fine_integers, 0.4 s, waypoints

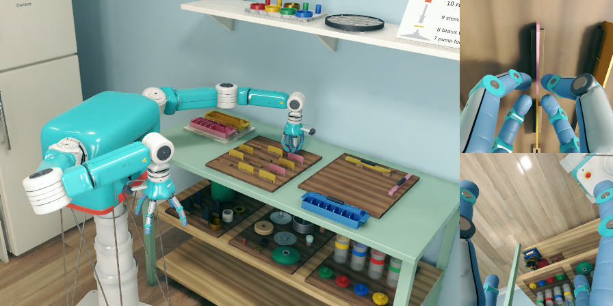R 391 -315 206, 0 0 -100, 0 100 0, 126, tips 0 -73 123, 72 0 123, 0 72 123, -72 0 123. L 554 548 62, 0 0 -100, 46 -89 0, 18, tips 0 16 123, 16 0 123, 0 -16 123, -16 0 123. Base. Camera 989 -1382 1006, -31 84 -44, 93 36 2
39115,-31454,20573,33,-31413,-15,12610,0,-7258,12321,7240,0,12327,0,7240,12327,-7240,0,12327,55361,54801,6237,30508,7416,-45,1799,0,1556,12313,1559,0,12349,0,-1583,12290,-1561,0,12305,0,0,0

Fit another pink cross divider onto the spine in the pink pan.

39102,-31454,20579,33,-31406,-15,12610,0,-7253,12323,7235,0,12329,0,7235,12329,-7235,0,12329,55292,54641,4667,30502,7410,-52,995,0,1056,12313,959,0,12349,0,-1183,12290,-1061,0,12305,-11,1,-1
